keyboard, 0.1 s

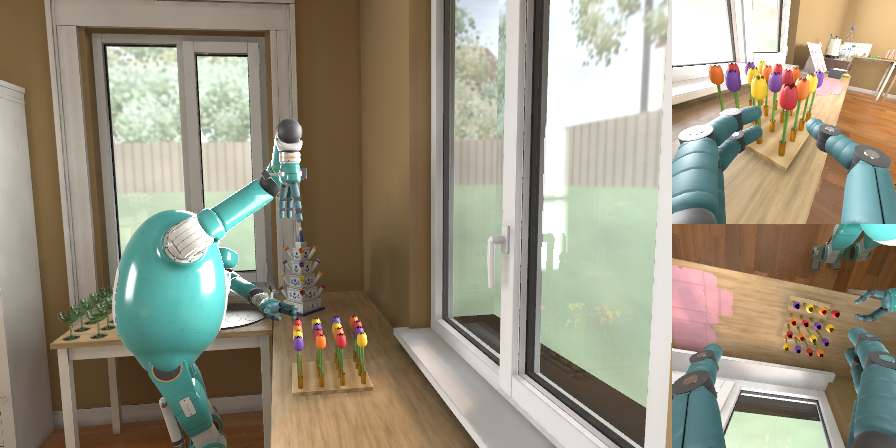R -128 99 1244, 0 100 0, -36 0 93, 126, tips 0 -75 146, 12 74 147, -12 74 147. L -194 493 1549, 59 11 -80, -80 -4 -59, 46, tips 0 32 145, 12 -31 147, -12 -30 146. Base. Camera 656, 0 10 99, 100 2 0

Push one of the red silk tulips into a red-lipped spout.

L> d5 f2 s8
